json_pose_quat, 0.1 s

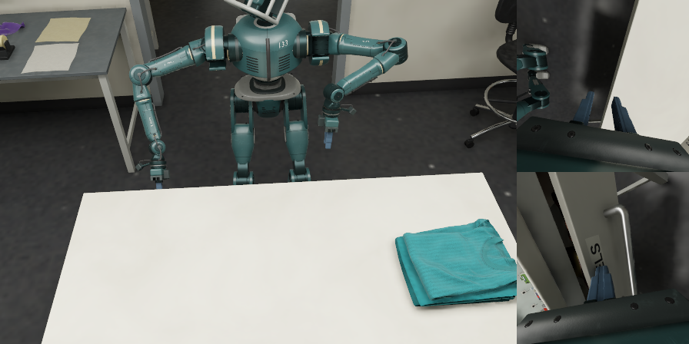R 466 -477 718, 70 0 -72, -72 -1 -70, 0. L 417 215 932, 25 -9 -96, 97 -2 26, 33. Base. Camera 1889 -54 2281, -70 0 -71, 3 100 -4
{"right": {"position": [0.466, -0.477, 0.718], "rotation": [0.267, -0.657, 0.653, -0.266], "gripper": 0.000}, "left": {"position": [0.417, 0.215, 0.932], "rotation": [0.121, 0.711, 0.690, 0.062], "gripper": 0.033}, "base": [0.000, 0.000, 0.000]}

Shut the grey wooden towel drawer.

{"right": {"position": [0.474, -0.481, 0.716], "rotation": [0.264, -0.656, 0.654, -0.269]}, "left": {"position": [0.417, 0.214, 0.931], "rotation": [0.120, 0.711, 0.690, 0.062]}, "base": [0.000, 0.000, -0.001]}
